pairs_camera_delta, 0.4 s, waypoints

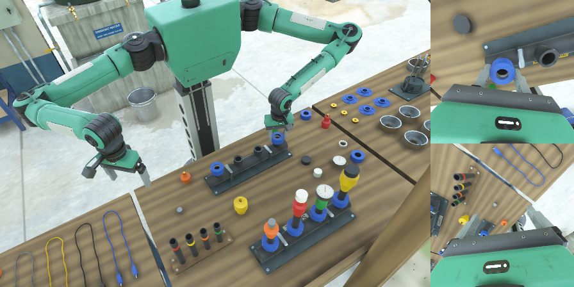R -260 110 853, 11 69 72, -95 -14 28, 110. L 269 -27 1208, 11 68 73, -99 11 4, 52. Base. Camera 983, -11 -68 -72

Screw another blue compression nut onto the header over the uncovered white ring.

R: position x=+0 y=+1 z=+0 rotation rx=+0.1 ry=+0.0 rz=+0.0 | L: position x=+0 y=+2 z=-1 rotation rx=+5.4 ry=+36.5 rz=+39.8 grip=-5 | base forward=+0 left=+0 turn_left=+0.0
